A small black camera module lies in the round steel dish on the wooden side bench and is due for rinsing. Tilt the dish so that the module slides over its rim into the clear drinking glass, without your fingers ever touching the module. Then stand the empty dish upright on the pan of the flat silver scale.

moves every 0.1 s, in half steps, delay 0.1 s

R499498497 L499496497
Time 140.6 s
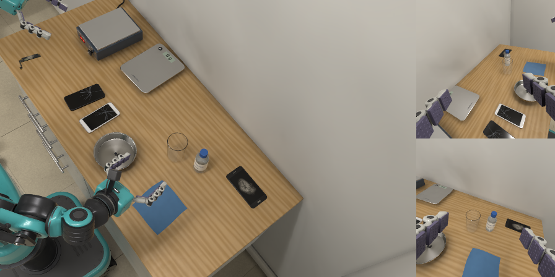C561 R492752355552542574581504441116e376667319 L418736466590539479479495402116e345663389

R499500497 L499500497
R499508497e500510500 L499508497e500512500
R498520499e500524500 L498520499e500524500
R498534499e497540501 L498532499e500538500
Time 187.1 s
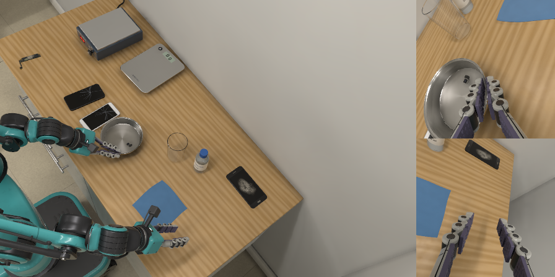C561 R517799324566571526562468429044e377718318 L460818399569571512483532407005e331715384

L497464501
hold
hold
hold
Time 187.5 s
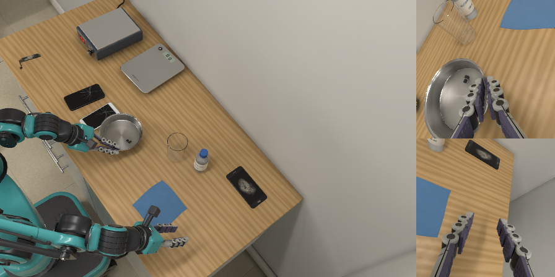C561 R517799324566571526562468429044e377718318 L460812399569571512483532407005e327716384

L509482505503510499500
L519466511503520499500
L535450511501530498500
L547442507501534498500
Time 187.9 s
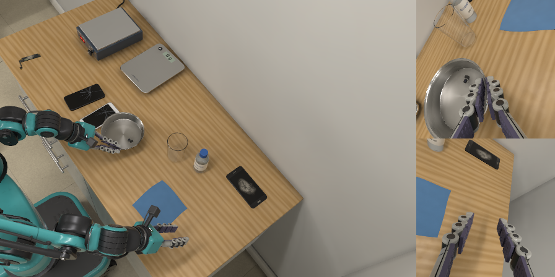C561 R517799324566571526562468429044e377718318 L463809400570571506476532409005e328716382

L559438495498538496500
L562440485491538495500
L559440479482534492500
L550440478473528491500
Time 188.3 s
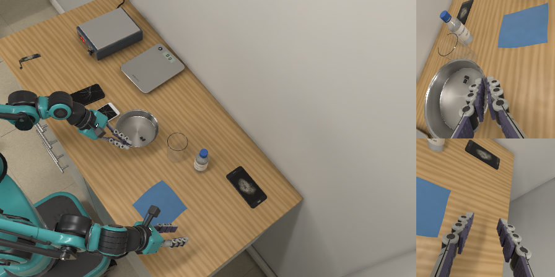C561 R517799324566571526562468429044e377718318 L475798399570569484453528416005e336715383

L540440479467524490500
L534444481464520491500
L532446481463520492500
L532450481462518494500
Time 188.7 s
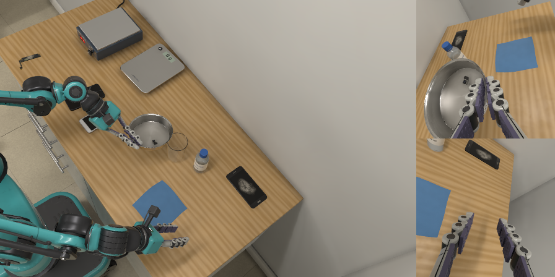C561 R517799324566571526562468429044e377718318 L482789395569560460443512419005e346714386

L531452483461520496500
L531456483460518497500
L530460485462520498500
L530464485461520500500
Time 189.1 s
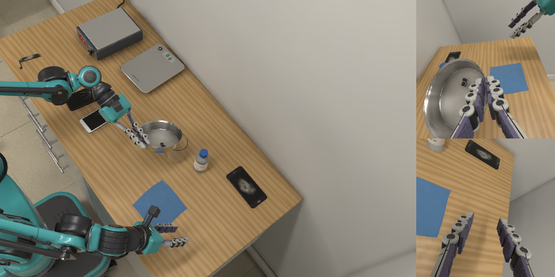C561 R517799324566571526562468429044e377718318 L488781392563547438433493426005e357715391

L529468487462520501500
L527470486462518501500
L524476486464518502500
L522480490466518503500
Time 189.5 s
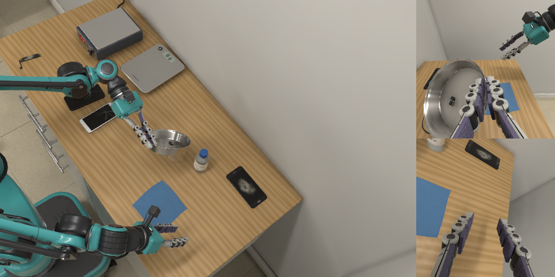C561 R517799324566571526562468429044e377718318 L493777390555533424426478436005e370719397

L518486492469516505500
L513490494475512504500
L507492495
hold
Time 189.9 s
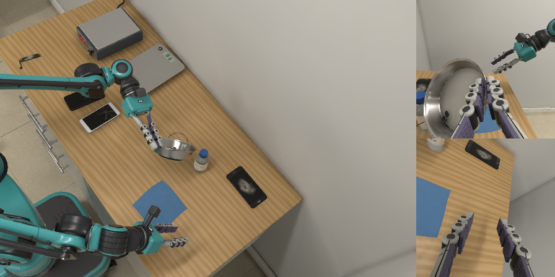C561 R517799324566571526562468429044e377718318 L497775388547519414422464450005e379723402

hold
hold
hold
L498492508488500500500
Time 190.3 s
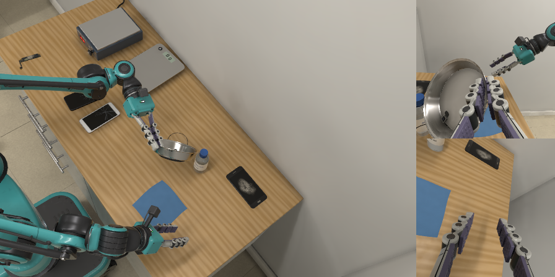C561 R517799324566571526562468429044e377718318 L497775388547519414422464450005e379723402

L500488516479500504500
L503486527468500507500
L504488533464500509500
L505488535459500511500
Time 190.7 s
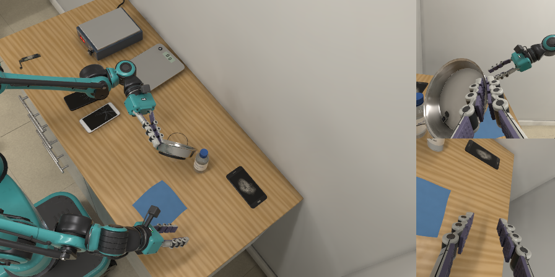C561 R517799324566571526562468429044e377718318 L498774392546507412424453456005e384726405

L504490537459500511500
L505488540459500511500
L507488539460500509500
L506488538463500508500
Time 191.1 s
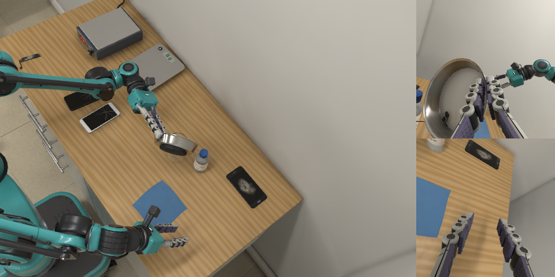C561 R517799324566571526562468429044e377718318 L499772399546488412428438470005e390731410

L507490536464500507500
L505492535466500506500
L505494535466500506500
L505496535466500506500
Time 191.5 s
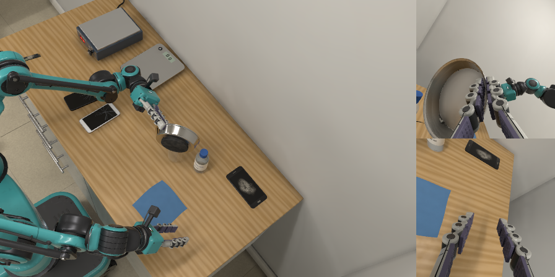C561 R517799324566571526562468429044e377718318 L501772405547472416431429485005e395736414

L505498535465500508500
L506500534465500508500
L504500533468500507500
L505502528472500505500
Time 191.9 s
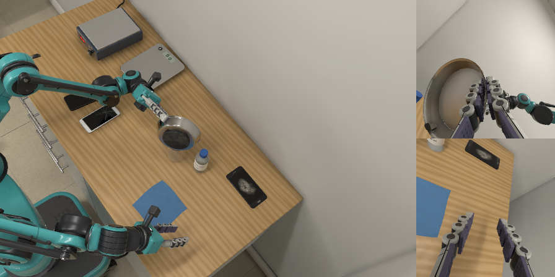C561 R517799324566571526562468429044e377718318 L503772412549457424435424501005e399741418

L502502524476500505500
L501500514485500503500
hold
hold
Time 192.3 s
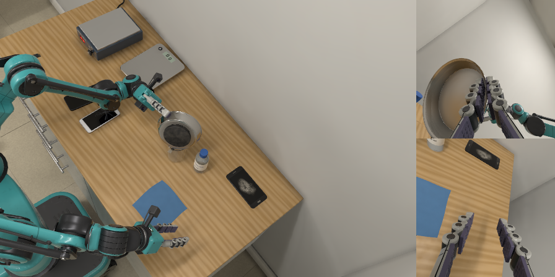C561 R517799324566571526562468429044e377718318 L503773415550452428437423508005e401744419

hold
hold
hold
L496490500506496501500
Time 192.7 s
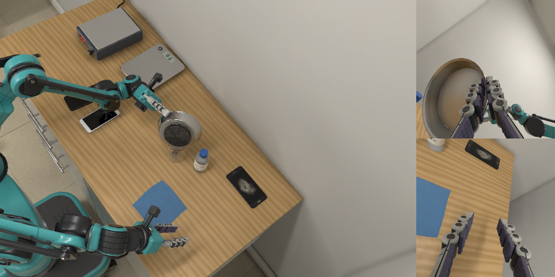C561 R517799324566571526562468429044e377718318 L503773415550452428437423508005e401744419

L494484503516492505500
L490478506528488507500
L486478513534486508500
L484480519538486510500
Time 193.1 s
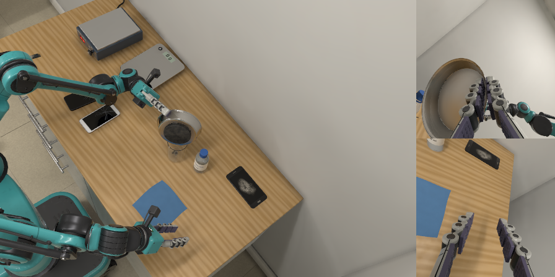C561 R517799324566571526562468429044e377718318 L502771416556465425440420492005e394737417

L485484526538486510500
R497496501 L484488532540486511500
L482490536540484511500
L480494542538484510500
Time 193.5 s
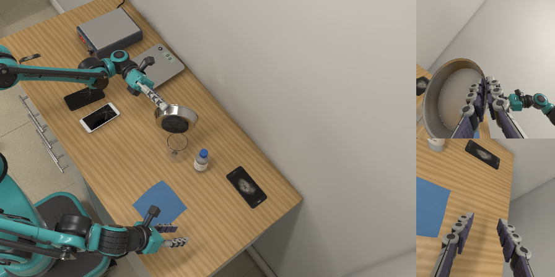C561 R517799324566571526562468429044e377718318 L500769421565489425448421467005e384729414

L478498545538484510500
L479504552541484510500
L478508554541484510500
L477512559540484511500
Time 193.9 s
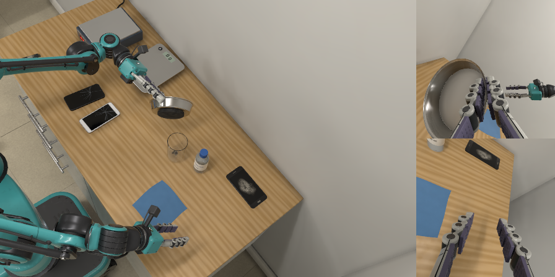C561 R517799324566571526562468429044e377718318 L497770430572512432458429443005e376724411

L479516560540484511500
L477520563540486511500
L477524563541486510500
L478528566540486511500
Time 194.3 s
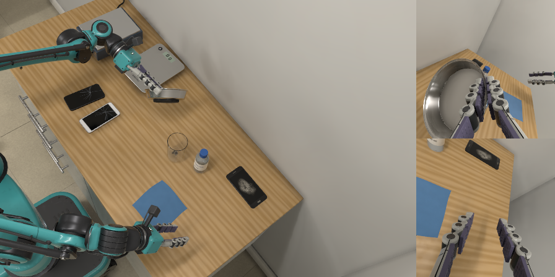C561 R517799324566571526562468429044e377718318 L493775443576536446470445422005e370721409

L478530566541484512500
L480534567541484512500
L480536567542484511500
L481538565541484510500
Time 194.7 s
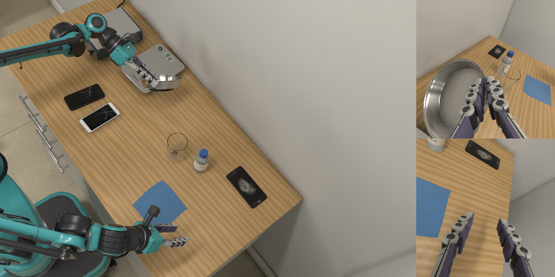C561 R517799324566571526562468429044e377718318 L490781453577551462481462409005e367720406

L482542563541484512500
L483544562541484512500
L485548561541484512500
L486550556542484511500
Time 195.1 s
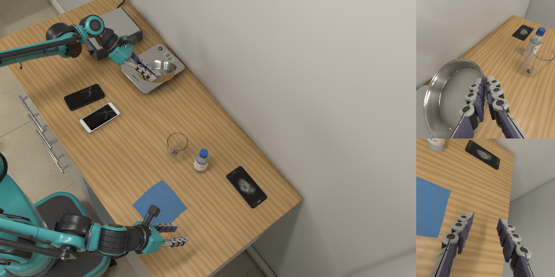C561 R517799324566571526562468429044e377718318 L487790465575564484492485401005e365719405

L487552555541484512500
L488552549543486513500
L490554545541486512500
L493554540541486512500
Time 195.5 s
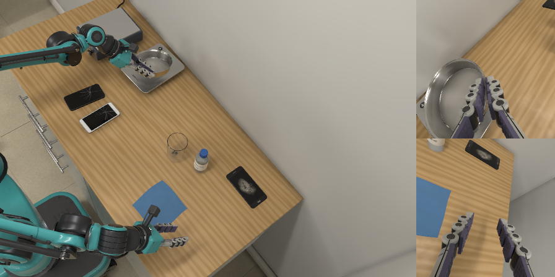C561 R517799324566571526562468429044e377718318 L485800474570570508501510401005e366719404

L496554535540486511500
L496550528532488509500
L495544520522492506500
L496528511
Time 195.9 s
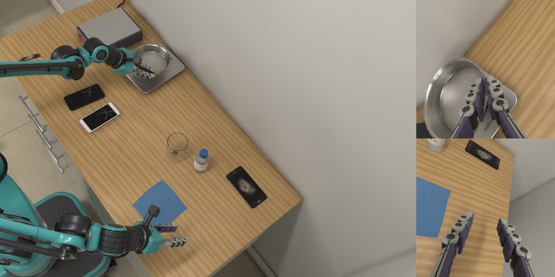C561 R517799324566571526562468429044e377718318 L485810480565571527507530405005e369720404

hold
hold
hold
L497512501503500499500
L497526501
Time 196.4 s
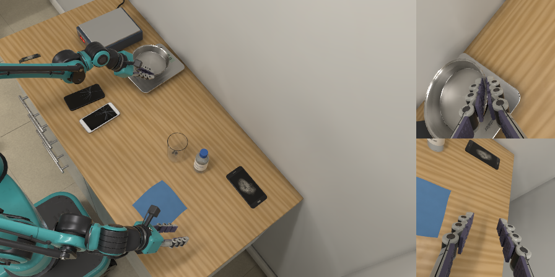C561 R517799324566571526562468429044e377718318 L484812481565571529508531405005e370720405

L497532501
L497524501502500501500
L496512500
L497502498
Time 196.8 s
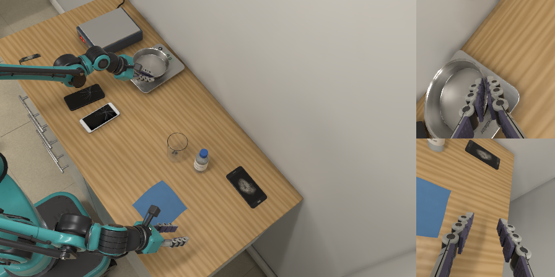C561 R517799324566571526562468429044e377718318 L484818481565571529508532406005e373722407

hold
hold
L498498499502500501538
hold
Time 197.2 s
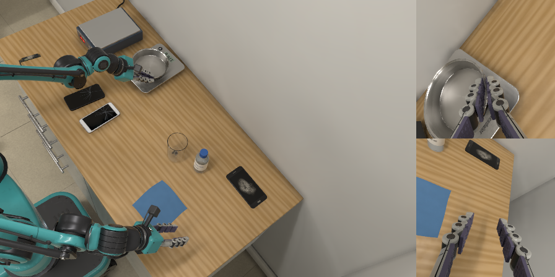C561 R517799324566571526562468429044e377718318 L484818481565570529508532406005e373722407

hold
hold
hold
hold
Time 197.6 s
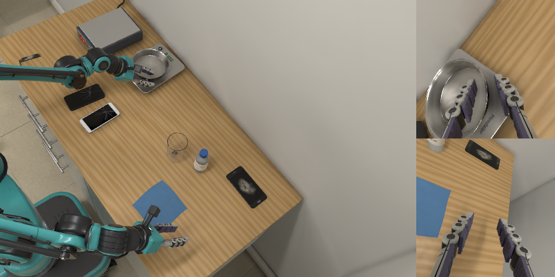C561 R517799324566571526562468429044e377718318 L484818481564571530507533406044e373722407

L497494498
L490482497
L482468492
L470452487
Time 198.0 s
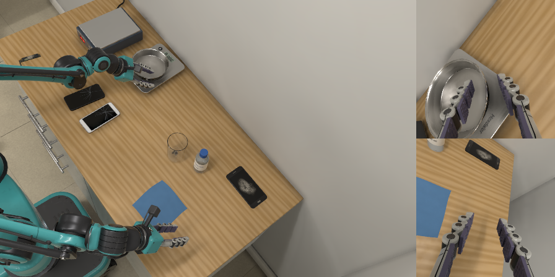C561 R517799324566571526562468429044e377718318 L483816481564571530507533406044e371721406

L460440481
L449428477
L442422473
L436422470
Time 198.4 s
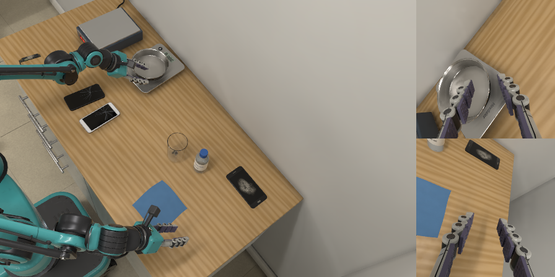C561 R517799324566571526562468429044e377718318 L475804477564571530507533406044e360717398

L435428469
L438438471
L447450476
L467468485
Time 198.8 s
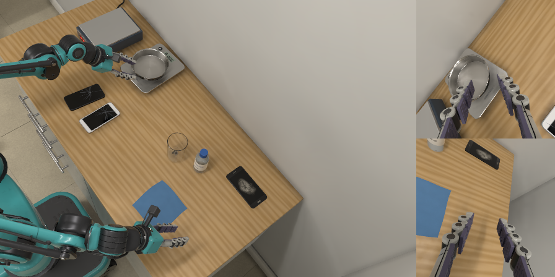C561 R517799324566571526562468429044e377718318 L464793472564571530507533406044e348714388

hold
hold
hold
hold
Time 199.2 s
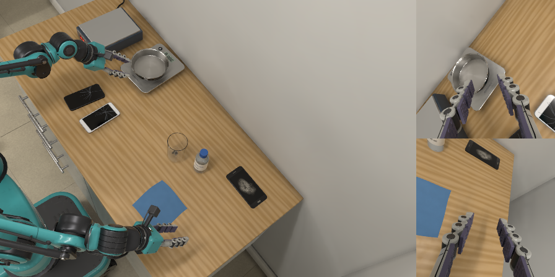C561 R517799324566571526562468429044e377718318 L463792471564571530507533406044e346714386

hold
hold
hold
hold
